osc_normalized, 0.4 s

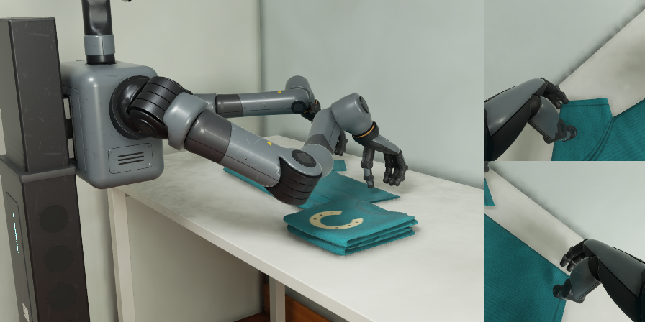R 685 -206 42, 0 0 -100, 100 -8 0, 40, tips 17 19 124, 26 75 124, 6 75 124, -15 75 121. L 784 109 41, -1 -1 -100, -100 7 1, 47, tips 17 -15 124, 26 -79 125, 6 -79 125, -15 -79 121. Base. Camera -431 -1353 507, 51 82 -25, 85 -53 -3

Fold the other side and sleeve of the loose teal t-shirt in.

[0.022, -0.004, -0.075, 0.000, 0.000, 0.000, 0.17, 0.000, 0.000, 0.000, 0.000, 0.000, 0.000, 0.000, 0.000, 0.000, 0.000, 0.000, 0.000, 0.021, -0.006, -0.077, 0.000, 0.000, 0.000, 0.01, 0.000, 0.000, 0.000, 0.000, 0.000, 0.000, 0.000, 0.000, 0.000, 0.000, 0.000, 0.000, 0.000, 0.000, 0.000]
